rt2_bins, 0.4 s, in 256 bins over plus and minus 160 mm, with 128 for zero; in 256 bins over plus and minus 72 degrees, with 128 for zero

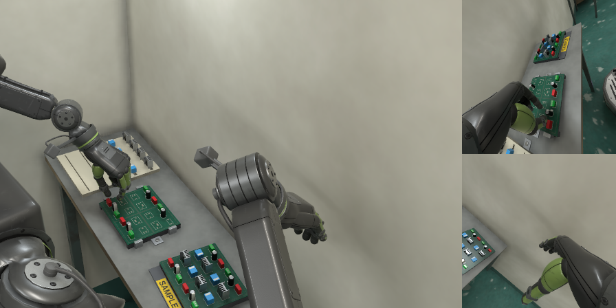R 411 -269 309, 0 0 -100, 100 0 0, 96, tips 15 -12 123, 21 106 124, 4 106 125, -13 107 122, -28 104 102. L 422 255 63, 3 0 -100, -49 87 -1, 6, tips 15 -32 124, 16 -62 125, 6 -44 74, -10 -40 66, -21 -39 59. Base. Camera -88 -646 940, 57 57 -59, 73 -68 6

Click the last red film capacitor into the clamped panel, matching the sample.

0 128 128 128 128 128 128 0 128 128 128 128 128 128 128 128 128 128 128 128 128 128 128 134 149 128 125 132 78 239 128 128 128 128 128 128 128 128 128 128 128 128 128 128 128 128 128 128
